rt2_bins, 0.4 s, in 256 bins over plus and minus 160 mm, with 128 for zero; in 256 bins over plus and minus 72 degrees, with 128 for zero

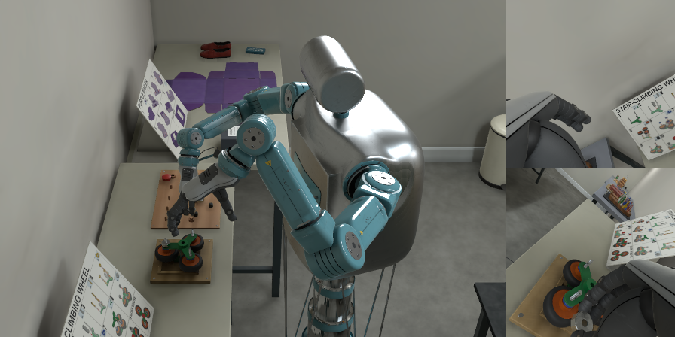R 373 -302 124, 0 0 -100, 42 91 0, 19, tips 15 30 124, 23 65 125, 6 63 126. L 464 328 593, 0 0 -100, -100 0 0, 96, tips 15 12 123, 21 -106 124, 4 -106 125. Base. Camera 668 1327 1437, -24 -78 -58, -96 29 0

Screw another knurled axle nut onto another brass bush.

0 136 165 130 128 128 157 245 128 128 128 128 128 128 128 128 128 128 128 128 128 128 128 0 128 128 128 128 128 128 128 128 128 128 128 128
